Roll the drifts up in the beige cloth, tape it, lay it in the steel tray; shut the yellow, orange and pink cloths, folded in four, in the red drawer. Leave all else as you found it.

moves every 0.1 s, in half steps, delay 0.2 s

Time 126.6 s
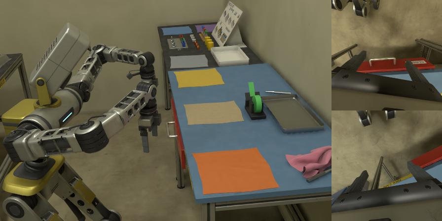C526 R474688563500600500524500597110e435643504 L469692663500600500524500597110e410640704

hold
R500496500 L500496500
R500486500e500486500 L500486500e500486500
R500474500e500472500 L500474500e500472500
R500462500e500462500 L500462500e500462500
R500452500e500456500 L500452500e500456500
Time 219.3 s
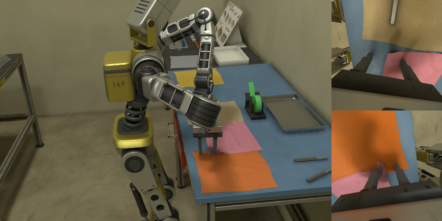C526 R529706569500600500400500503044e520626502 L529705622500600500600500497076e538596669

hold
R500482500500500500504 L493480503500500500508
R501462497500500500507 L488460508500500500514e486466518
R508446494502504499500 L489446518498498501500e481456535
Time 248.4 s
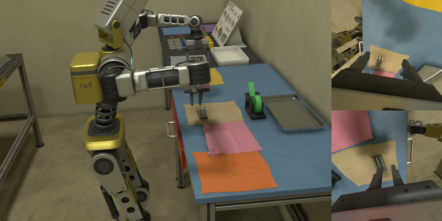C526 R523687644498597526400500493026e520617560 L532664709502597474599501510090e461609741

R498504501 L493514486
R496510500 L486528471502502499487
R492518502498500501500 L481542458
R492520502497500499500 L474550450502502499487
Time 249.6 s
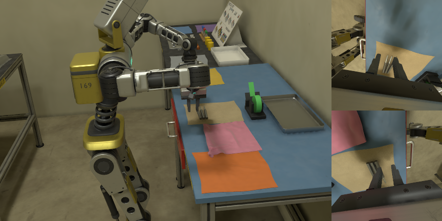C526 R520696644499597522400500493026e521622563 L520689684502598478600500507029e467614740

R494512501497500499500 L486538469500500500500
R496510500 L492526477
L494514487
R500502500
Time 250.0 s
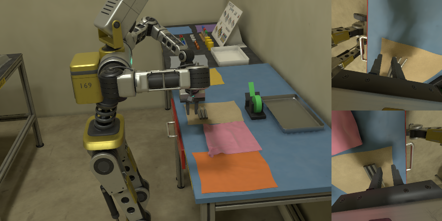C526 R518699644498598521400500493026e521623564 L517698677502598479600500507026e471617738

hold
hold
R499506498494500501500 L501506502509500500500
R498512496485500500500 L500512504516500501500
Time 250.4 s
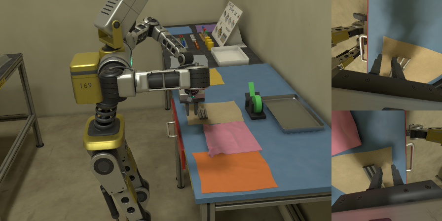C526 R518700644499598521400500493026e521623565 L516700675502598479600500507026e473618738

R498518496477500498500 L501518506523500502500
R498520496472498497500 L502520508527500501500
R500520496479500499500e494498543 L501522506522500501500
R500520496488500499500 L499522503512500501500
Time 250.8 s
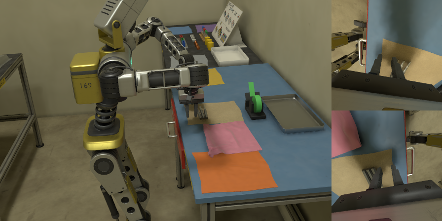C526 R518703644500600506400500493026e520624573 L516703676501600494600500507026e480617733

R499516498 L500518500504500500500
R498514501498500501500 L500512500
L500506500
hold
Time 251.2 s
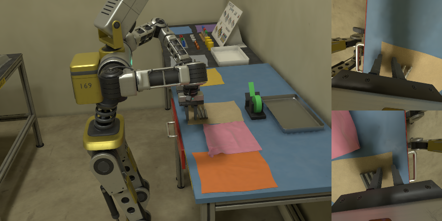C526 R518707643500600500400500493026e519625576 L516707676500600500600500507026e483618731

hold
R502502499500500500492 L503502501500500500490
R506502499500500500490 L504502500500500500490
R509502500500500500494 L507502501500500500496
R507502501500500500492 L507502501500500500492
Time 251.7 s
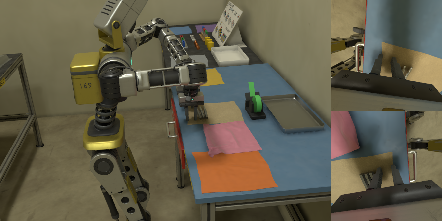C526 R518707643500600500400500493016e519625576 L516707676500600500600500507017e483618731

R507502501 L507502501
R507502501500500500495 L507502501500500500495
R508502498 L509502500
R506504499 L507502501
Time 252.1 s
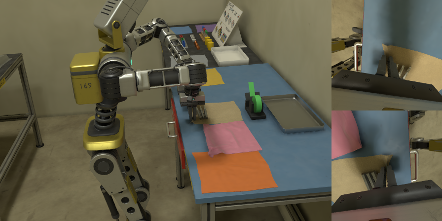C526 R520707643500600500400500493002e519625577 L518707677500600500600500507002e484618730

hold
L503502501
hold
hold
hold
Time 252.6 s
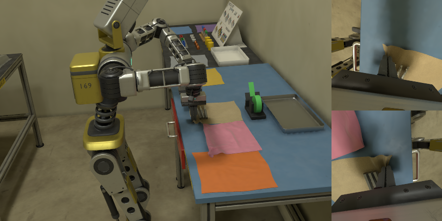C526 R520707643500600500400500493002e519625576 L519707677500600500600500507002e484618730

R504498500499500503500 L503498501500500504500
R506494499499500507500 L504494500499500507500
R507490501499500512500 L504488500499500512500
R509486500500500515500 L505484502500500515500
R510484502500500518500 L509484500500500518500
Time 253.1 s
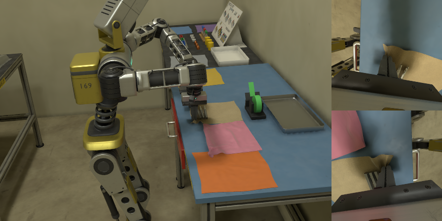C526 R521706643497600500400497493002e519625576 L519706677498600500600503507002e485618730

R512486501499500521500 L511488499499500521500e520492482
R510490502498500523500 L512490501498500523500
R512492501498500525500 L512492501498500523500
R513494500499500522500 L512494501498500525500
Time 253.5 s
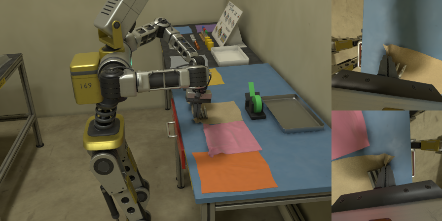C526 R524703644482598499402482493002e519629577 L521703677483598499598517507002e489617726

R512496501499500522500 L513496500499500522500
R513496500499500521500 L513496500499500521500
R516498501499500521500 L513498500499500521500
R516500501498500519500 L516500501500500520500
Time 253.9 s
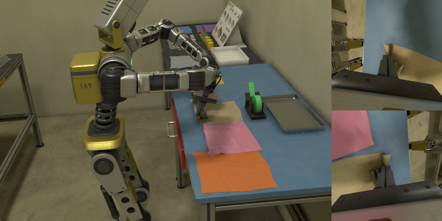C526 R526702644465594498406465494002e517633581 L524702677466594498594534506002e494619721

R516502501497500517500 L516500501500500518500
R516500501499500512500 L515500500499500512500
R513500500500500509500 L513502500499500507500
R511502499 L512502501500500504500
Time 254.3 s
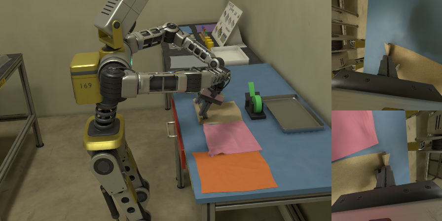C526 R530702644453588497412453494002e513637590 L527701677453588497588547506002e499623715

R507502501499500503500 L509502500500500504500
L504500500
R503500501500500500500
hold
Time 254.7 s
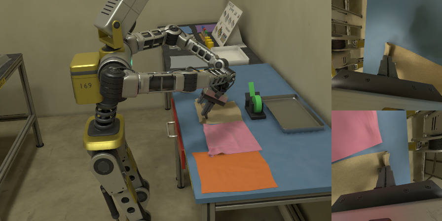C526 R532702644450586497414450494002e511638596 L530702677450586496586550506002e501624712

R500500500
hold
hold
R502500499501500493510 L501500502501500493510
R502500499501500484513 L503500501501500484513
